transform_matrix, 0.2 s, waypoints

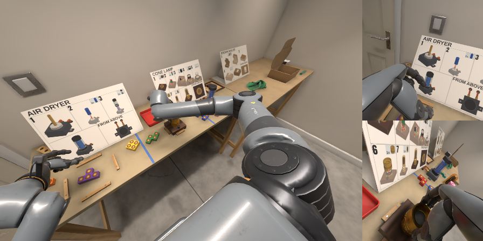R 586 -307 87, 0 0 -100, 20 -98 0, 51, tips 15 11 124, 26 79 125, 6 78 125, -14 43 56. L 537 177 170, 46 -56 -69, -77 -63 -1, 29, tips 16 -15 123, 26 -77 125, 6 -44 74, -13 -40 66. Base. Head -33 45. Camera 118 -45 594, 59 -39 -71, -55 -84 0
right matrix: 0.980 0.199 0.002 0.586 0.199 -0.980 -0.002 -0.307 0.002 0.002 -1.000 0.087; gripper: 0.051; thumb: 0.015 0.011 0.124; index: 0.026 0.079 0.125; middle: 0.006 0.078 0.125; ring: -0.014 0.043 0.056
left matrix: 0.433 -0.773 0.463 0.537 -0.535 -0.634 -0.558 0.177 0.726 -0.007 -0.688 0.170; gripper: 0.029; thumb: 0.016 -0.015 0.123; index: 0.026 -0.077 0.125; middle: 0.006 -0.044 0.074; ring: -0.013 -0.040 0.066
base: 0.000 0.000 0.000
head: -0.581 0.783

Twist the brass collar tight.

right matrix: 0.981 0.195 0.002 0.587 0.195 -0.981 -0.004 -0.305 0.001 0.004 -1.000 0.087; gripper: 0.036; thumb: 0.019 0.038 0.119; index: 0.026 0.065 0.123; middle: 0.006 0.063 0.121
left matrix: 0.428 -0.776 0.464 0.536 -0.533 -0.631 -0.564 0.178 0.730 -0.006 -0.683 0.170; ring: -0.013 -0.041 0.066
base: 0.000 0.000 0.001
head: -0.578 0.783
